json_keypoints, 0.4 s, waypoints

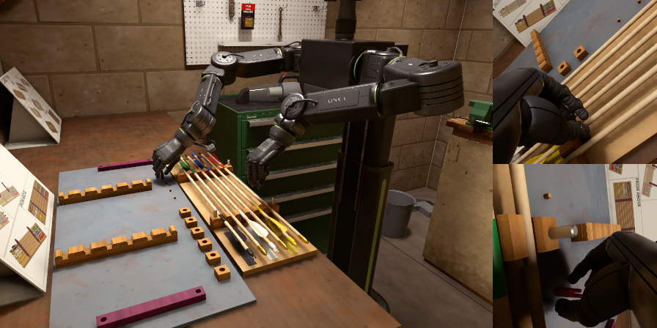R 663 -44 26, 25 -43 -87, 87 50 0, 11, tips 13 23 104, 13 56 105, 6 37 62, -9 33 55, -18 33 50. L 484 244 81, 0 0 -100, -100 1 0, 0, tips 13 -36 105, 20 -51 106, 5 -43 106, -9 -34 56, -18 -32 50. Base. Camera 867 956 445, -41 -84 -36, -90 43 1
{"right": {"points": [633.3, 7.9, 129.8, 649.9, -51.6, 25.8, 676.5, -36.2, 25.8], "thumb": [12.6, 22.8, 104.1], "index": [13.0, 55.5, 104.8], "middle": [5.5, 36.8, 62.4], "ring": [-8.9, 33.4, 55.4], "little": [-17.7, 32.7, 49.6]}, "left": {"points": [484.7, 244.2, 201.2, 474.3, 243.8, 81.3, 494.3, 243.7, 81.2], "thumb": [13.0, -35.7, 105.0], "index": [19.9, -50.8, 105.7], "middle": [5.1, -42.6, 105.7], "ring": [-8.8, -33.7, 55.6], "little": [-17.6, -32.4, 50.1]}, "base": [0.0, 0.0, 0.000]}

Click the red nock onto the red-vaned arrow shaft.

{"right": {"points": [633.4, 7.4, 130.1, 652.3, -50.8, 26.1, 674.3, -38.1, 26.0], "thumb": [12.6, 26.8, 104.1], "index": [13.0, 52.5, 104.8], "middle": [5.5, 36.8, 61.8], "ring": [-9.0, 33.5, 55.4], "little": [-17.2, 32.7, 49.6]}, "left": {"points": [484.8, 244.2, 201.2, 474.0, 243.7, 81.3, 494.6, 243.6, 81.2], "thumb": [13.0, -39.7, 104.0], "index": [20.0, -45.3, 104.9], "middle": [5.0, -41.4, 104.6], "ring": [-8.9, -33.8, 55.6], "little": [-17.3, -32.3, 50.1]}, "base": [0.2, 0.0, 0.000]}
